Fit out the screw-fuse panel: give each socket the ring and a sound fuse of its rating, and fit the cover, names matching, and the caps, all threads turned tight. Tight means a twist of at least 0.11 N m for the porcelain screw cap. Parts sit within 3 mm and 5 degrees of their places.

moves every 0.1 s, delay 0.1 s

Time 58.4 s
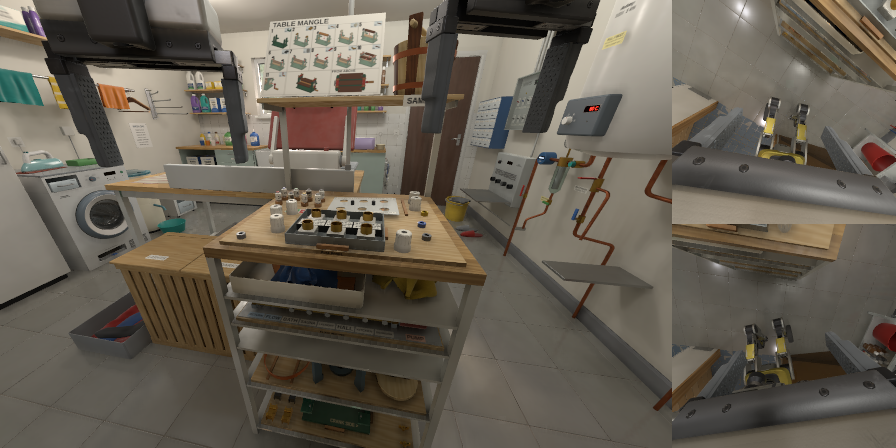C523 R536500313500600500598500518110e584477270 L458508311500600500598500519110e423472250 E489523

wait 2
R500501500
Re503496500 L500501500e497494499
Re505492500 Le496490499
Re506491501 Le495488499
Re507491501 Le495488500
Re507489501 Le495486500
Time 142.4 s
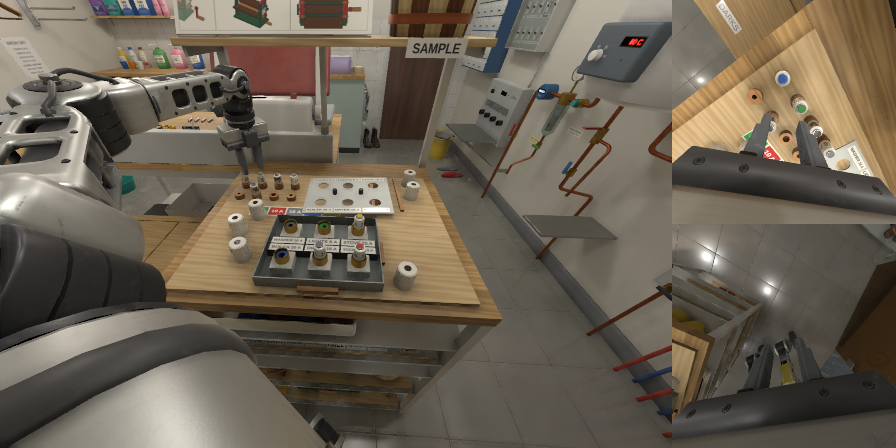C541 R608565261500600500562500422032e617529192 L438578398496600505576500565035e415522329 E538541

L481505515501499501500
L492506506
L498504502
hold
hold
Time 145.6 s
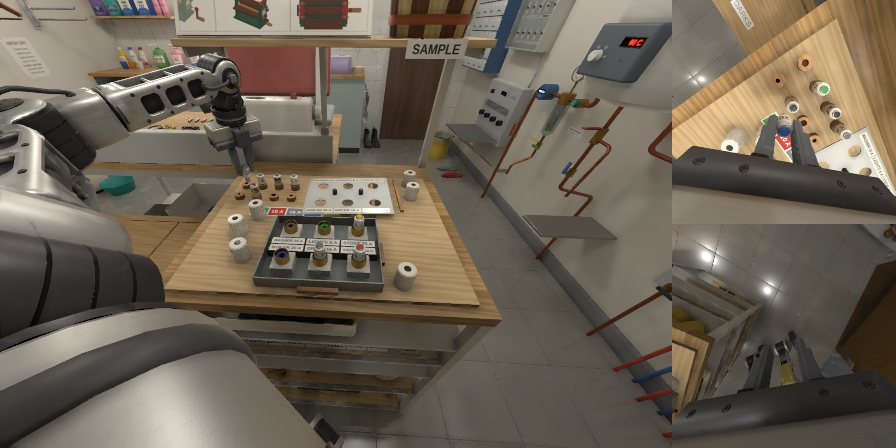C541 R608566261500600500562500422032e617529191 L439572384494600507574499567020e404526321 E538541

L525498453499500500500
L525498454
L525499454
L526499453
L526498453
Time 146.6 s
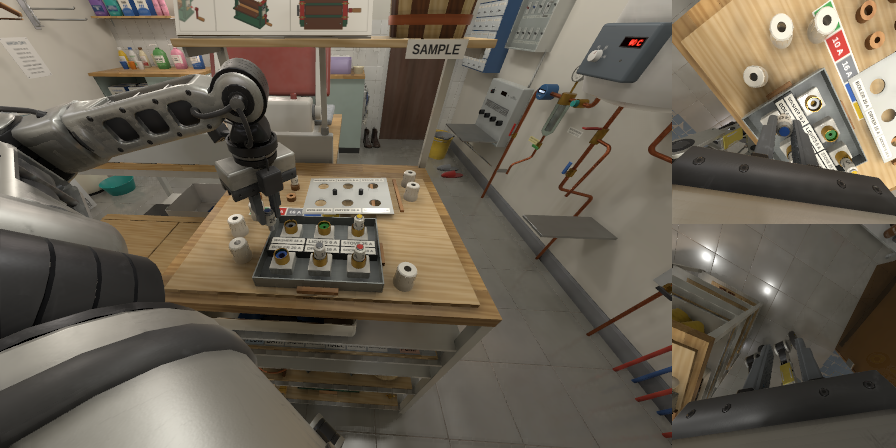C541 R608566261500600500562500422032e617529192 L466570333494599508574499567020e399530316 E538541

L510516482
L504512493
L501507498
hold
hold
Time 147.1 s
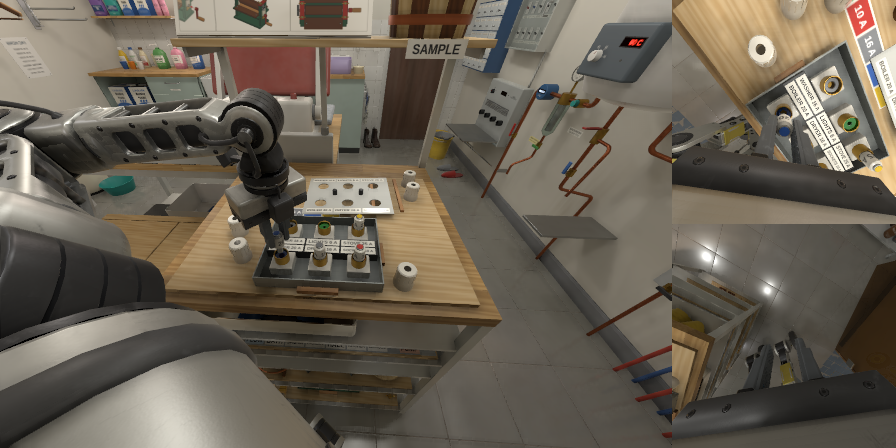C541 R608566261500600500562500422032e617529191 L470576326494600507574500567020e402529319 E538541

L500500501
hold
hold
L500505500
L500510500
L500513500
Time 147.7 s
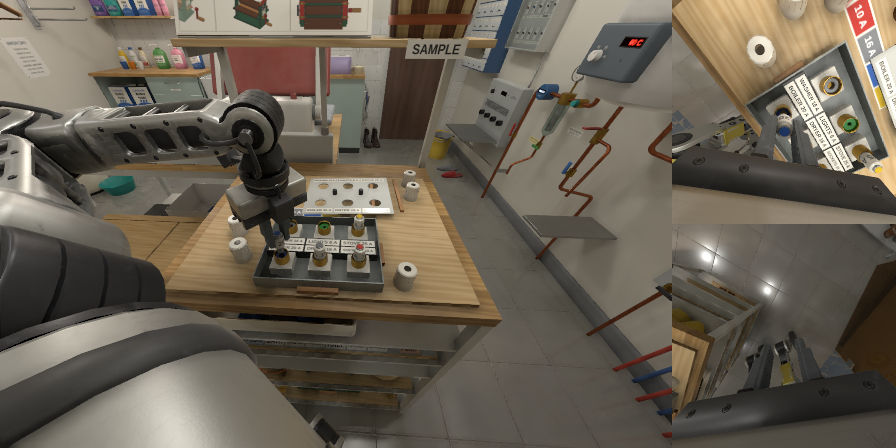C541 R608566261500600500562500422032e617529191 L470576327494600507574500567020e402529319 E538541

L500513500
L500509500
L500504500
hold
hold
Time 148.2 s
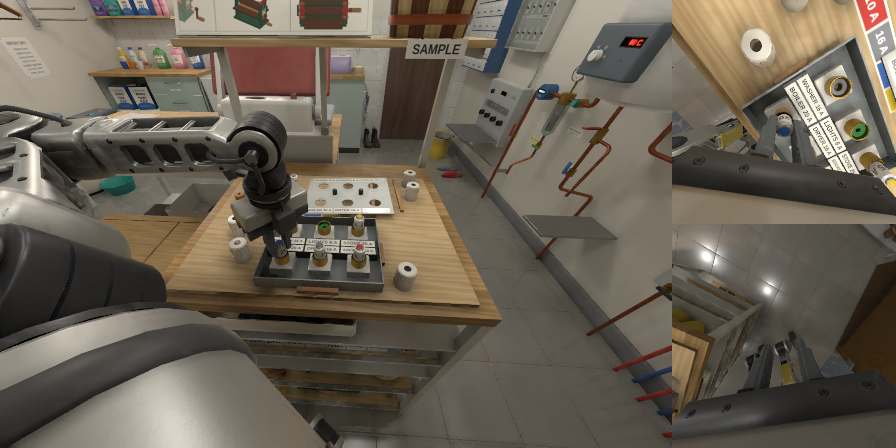C541 R608566261500600500562500422032e617529191 L470582327494600507574500567020e401530318 E538541

hold
L500500500500500500512
hold
hold
hold
hold
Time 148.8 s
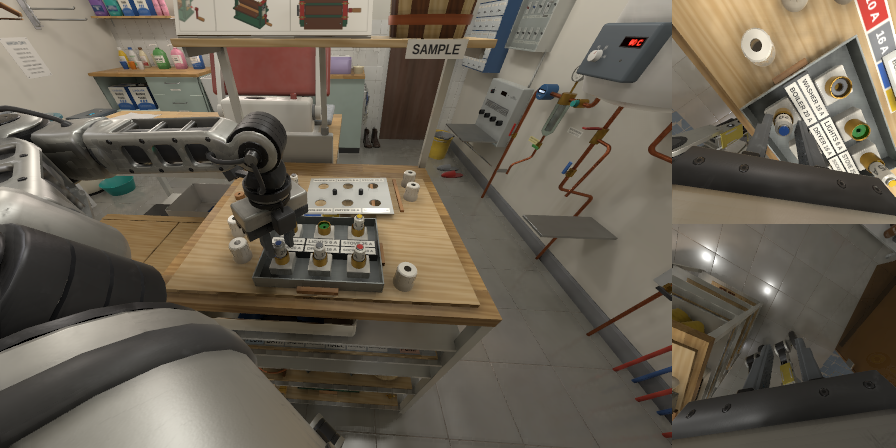C541 R608566261500600500562500422032e617529191 L470582327494600507574500567032e401530318 E538541

hold
hold
hold
hold
L500490500
L500480501
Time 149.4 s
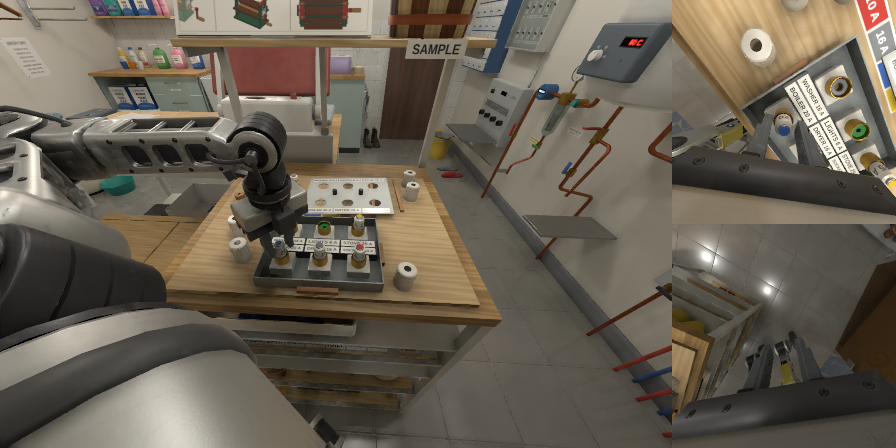C541 R608566261500600500562500422032e617529191 L470582327494600507574500567032e401530318 E538541

L498478507
L494482515
L488491529499500499500
L484499543498500499503
L481503549
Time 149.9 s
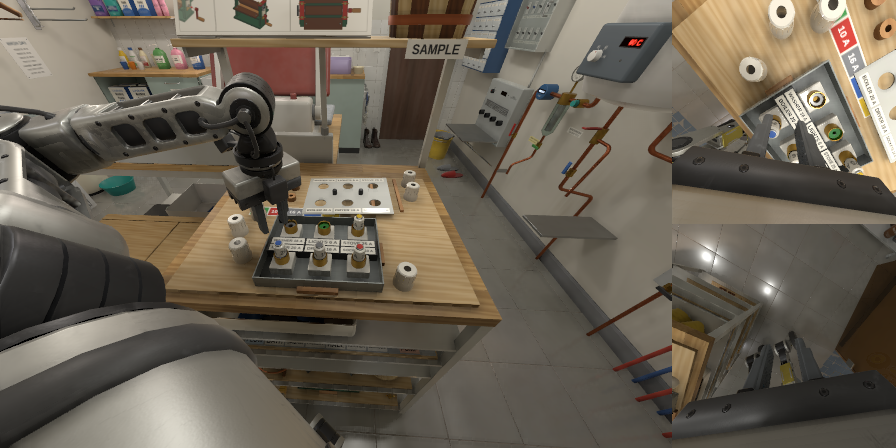C541 R608566261500600500562500422032e617529192 L466573337495600506574500567034e400530317 E538541

L481504549499500499500
L481503549
L482503549500500499500
L482504550500501499500
L481504550499501499500
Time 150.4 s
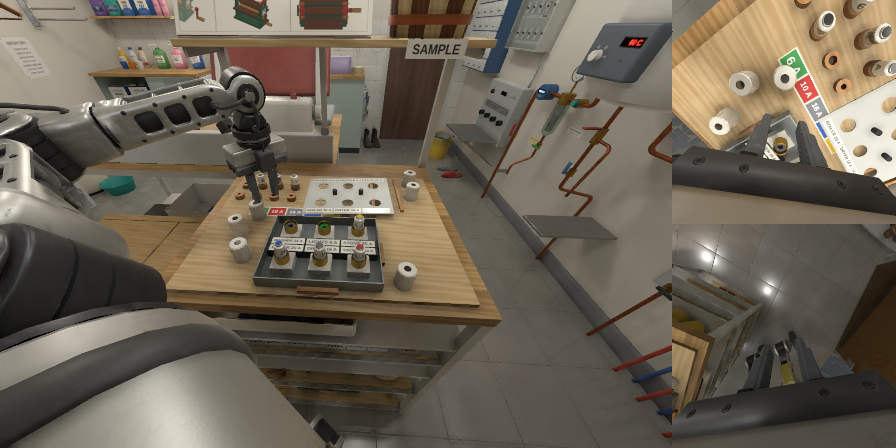C541 R608566261500600500562500422032e617529191 L456575364497600503574500567035e401530317 E538541

L482504550
L482504550500500499500e520488516
L482504550500500499500
L482503549500500499500
L484504543
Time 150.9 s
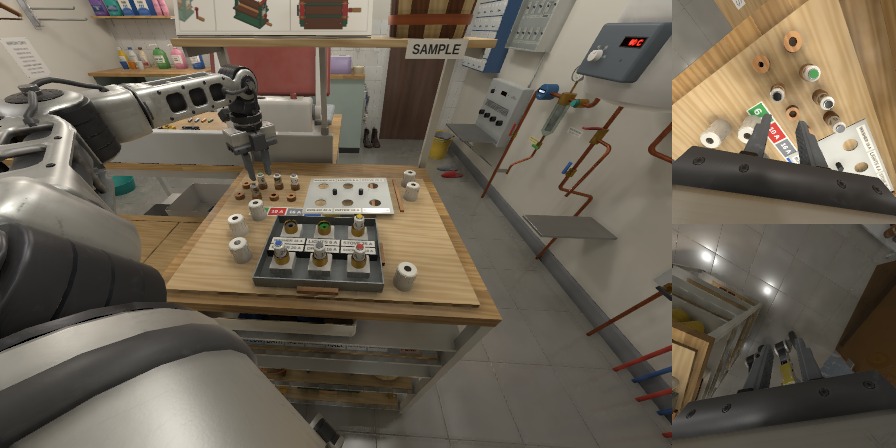C541 R608566261500600500562500422032e617529191 L446577389500600501574500567035e410525326 E538541

L487504538500500500500
L491505528
L496507515
L499506506
hold
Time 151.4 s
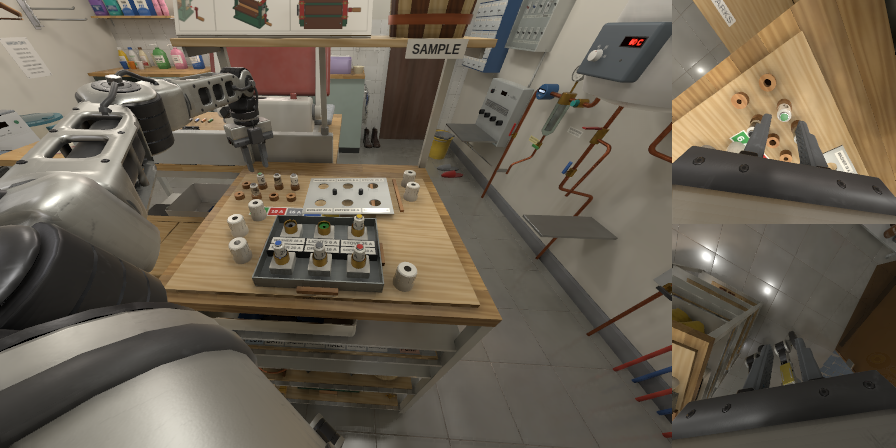C541 R608566261500600500562500422032e617529191 L439580406500600500574500567035e426524335 E538541

hold
hold
hold
L500507500
L500515500
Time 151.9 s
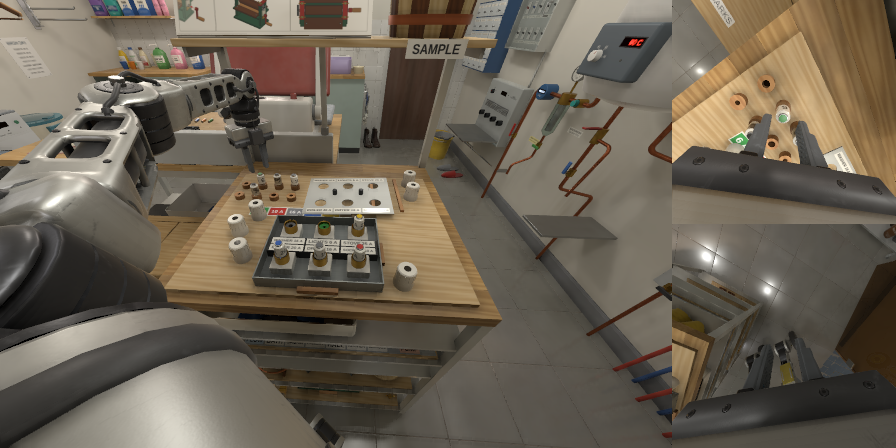C541 R608566261500600500562500422032e617529191 L440580406500600500574500567035e426524335 E538541

L499519500
L499518500
L500512500
L500505500
L500502500
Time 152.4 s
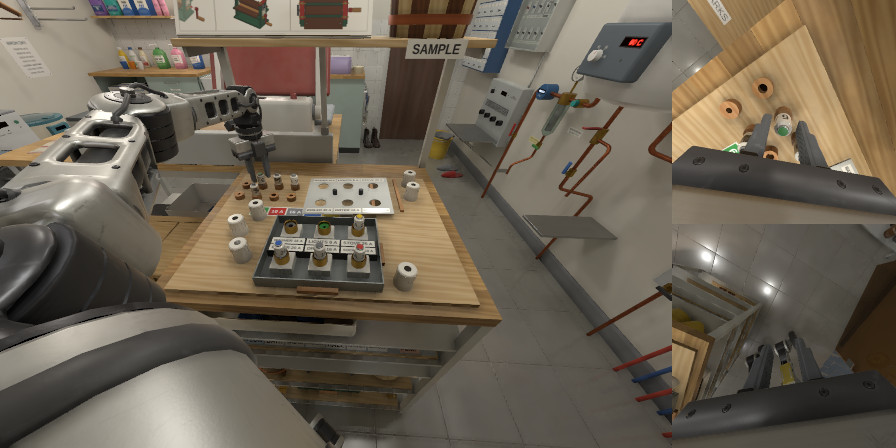C541 R608566261500600500562500422032e617529191 L439589406500600500574500567035e426527335 E538541

hold
hold
L500500500500500500465
hold
hold
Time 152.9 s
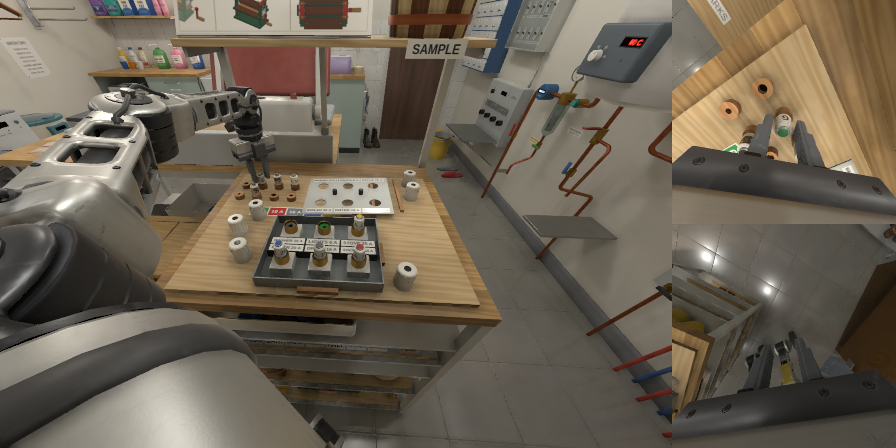C541 R608566261500600500562500422032e617529191 L439589406500600500574500567030e426527335 E538541

hold
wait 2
L500491500
L501482499
L503478496
L508478492
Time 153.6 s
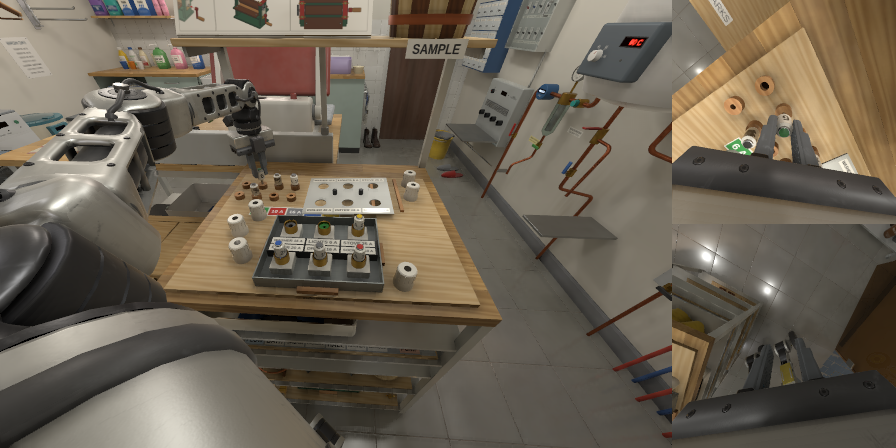C541 R608566261500600500562500422032e617529191 L440584406500600500574500567020e426526335 E538541

L518484481
L527490469
L531494464
L532496463
L533498463e489497492
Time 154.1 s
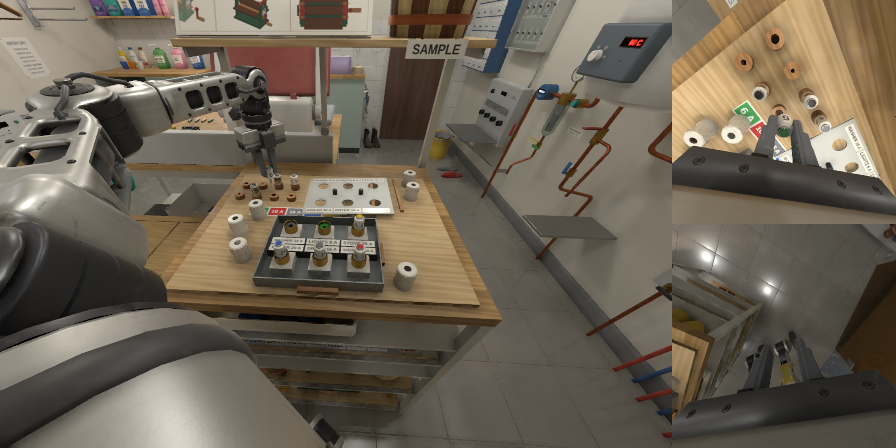C541 R608566261500600500562500422032e617529192 L452577392499600501574500567020e416524330 E538541

L533498463
L533497462
L533497462
L533497463
L533497463
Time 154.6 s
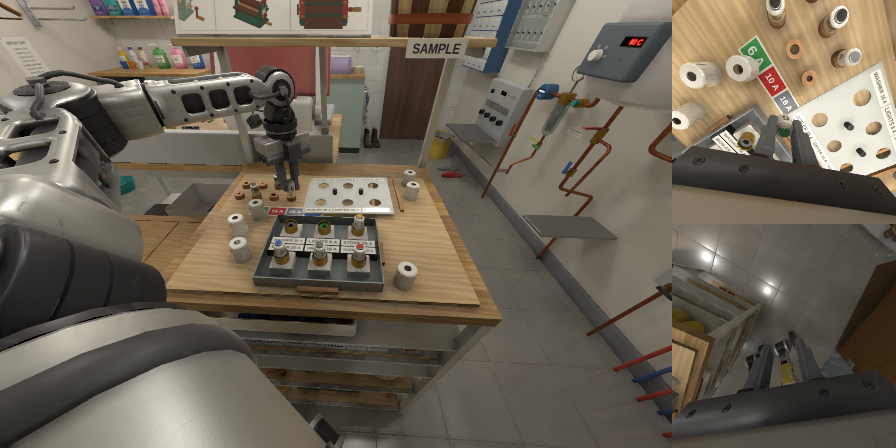C541 R608565261500600500562500422032e617529192 L471575371500600501574500567020e413523327 E538541

L533497463
L533497464
L530498467
L525499471e513490506
L515503482e509494504
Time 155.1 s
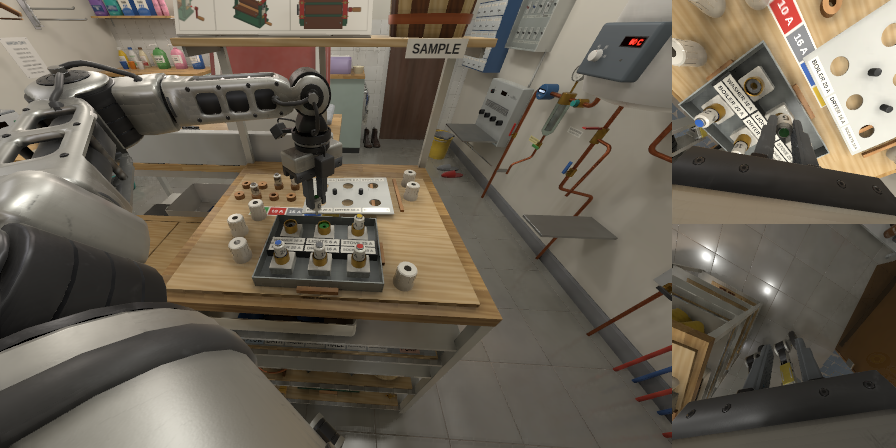C541 R608566261500600500562500422032e617529192 L488574351500600500574500567020e418521331 E538541

L506505493
L502504499
hold
L500501500
hold
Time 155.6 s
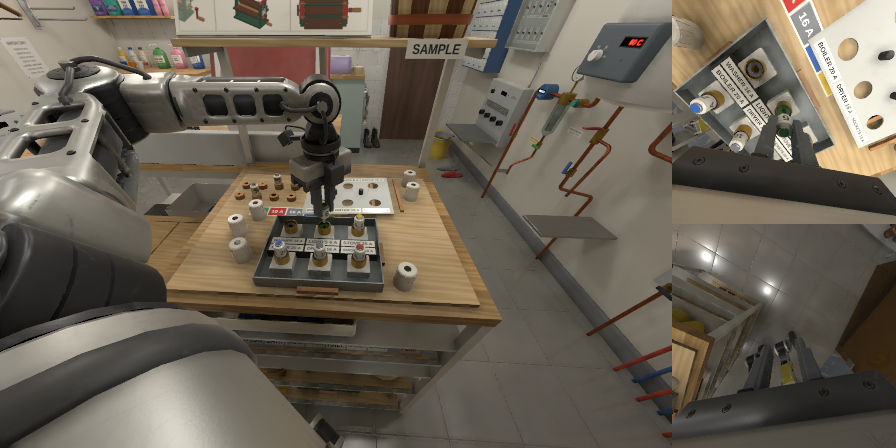C541 R608566261500600500562500422032e617529191 L491576348500600500574500567020e421520332 E538541

L499500500
hold
hold
hold
L499505501
L499511501
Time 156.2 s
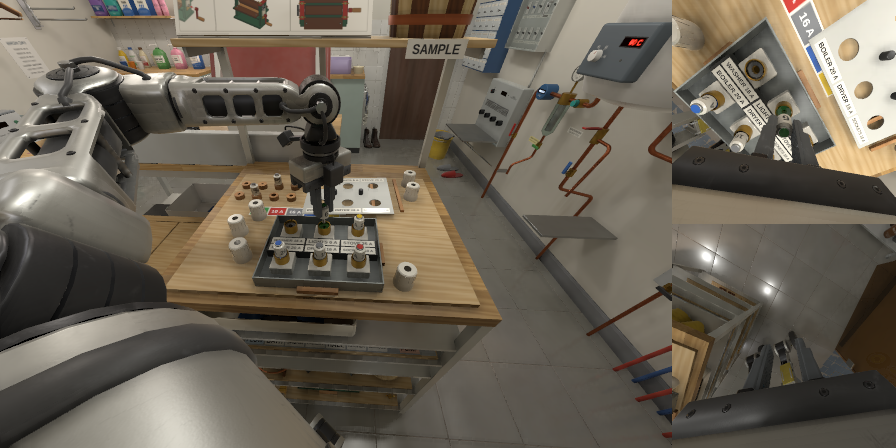C541 R608566261500600500562500422032e617529191 L491576348500600500574500567020e421520332 E538541

L499514500
L500513500
L500509500
L500504500
L500501500
